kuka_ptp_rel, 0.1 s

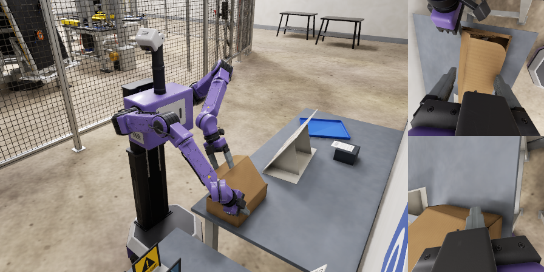R joints 112 -4 -3 61 -137 56 118, 679 -110 859, 25 59 -77, 25 -81 -54, 0. L joints 135 -3 55 93 -52 -66 15, 516 -61 996, 45 3 -89, -89 -5 -45, 80. Torso joints 713. Base. Camera 1171 -939 1733, -58 66 -47, 75 66 0

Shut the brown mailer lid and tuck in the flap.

L: PTP_REL {A1 -2.70, A2 0.37, A3 0.20, A4 -2.13, A5 1.48, A6 -0.76, A7 -2.40}
L: GRIP(77.4)
